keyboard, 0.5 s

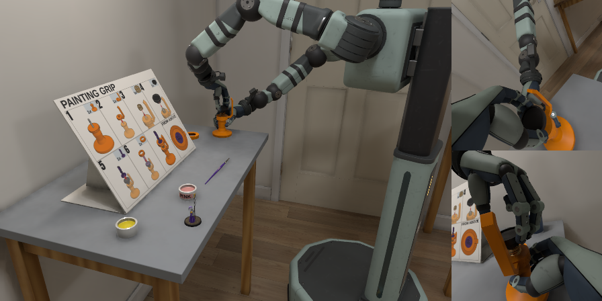R -14 415 1218, -33 43 -84, -93 -1 36, 24, tips 13 19 104, 18 56 106, 3 56 105, -10 56 102. L -11 348 1218, 16 99 -7, -44 1 -90, 40, tips 14 -11 105, 20 -63 106, 5 -63 105, -8 -34 52. Base. Camera 1258, 0 40 92, 100 0 0

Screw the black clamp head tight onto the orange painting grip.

R> x15 L> a2 s2 i1 e19 x15 middle 0 1 0 ring 0 -1 -3
